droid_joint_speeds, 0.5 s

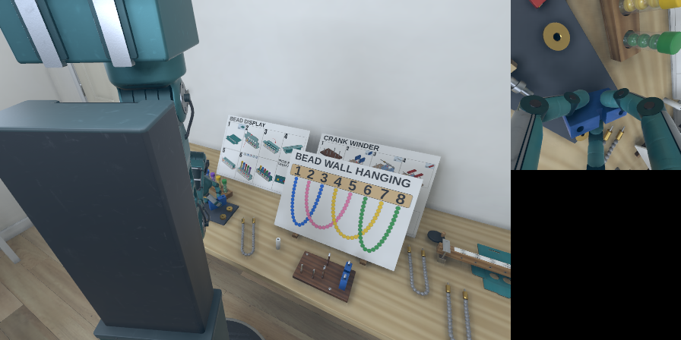R joints -10 -5 112 13 -92 92, 408 14 51, 29 -41 -86, 2 -90 44, 20, tips 0 -18 151, 13 8 152, -19 11 153. Torso joints 799. Base. Camera -383 -235 738, 83 9 -56, 9 -100 -3

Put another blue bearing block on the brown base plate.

[0.39, 0.12, 0.45, -0.09, -0.32, 0.31, 0.96, 0.000, 0.000, 0.000, 0.000, 0.000, 0.000, 0.000, 0.000, 0.000, 0.000, 0.000, 0.000, 0.000]
